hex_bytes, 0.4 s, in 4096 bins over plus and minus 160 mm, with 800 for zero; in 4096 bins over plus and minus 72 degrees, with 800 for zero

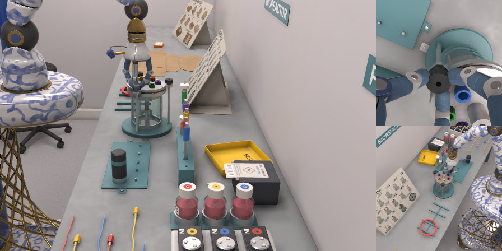R -156 475 1380, 0 100 0, 5 0 100, 21, tips 0 -20 147, 17 9 146, -10 11 145. Base. Camera 668, 1 41 91, 100 -3 0

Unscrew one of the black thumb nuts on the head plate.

8058077FE8017FC277F578008087F47F38148057E17E5801800800800
